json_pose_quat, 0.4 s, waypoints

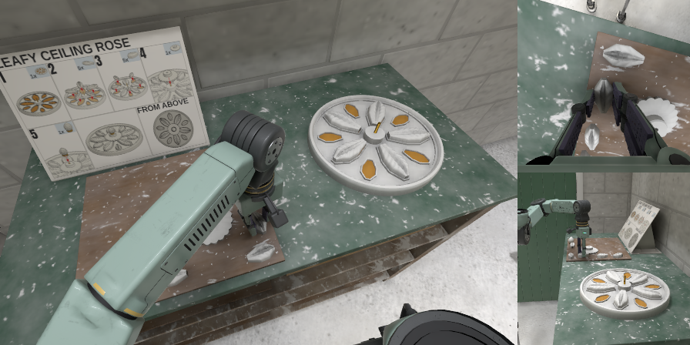R 543 86 41, 0 0 -100, -24 97 0, 29. Base. Camera 296 145 553, 57 -15 -80, -29 -96 -2
{"arm": {"position": [0.543, 0.086, 0.041], "rotation": [0.001, -0.119, 0.993, 0.000], "gripper": 0.029}, "base": [0.000, 0.000, 0.000]}

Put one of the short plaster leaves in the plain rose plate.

{"arm": {"position": [0.549, 0.051, 0.107], "rotation": [-0.001, -0.082, 0.997, 0.002], "gripper": 0.000}}
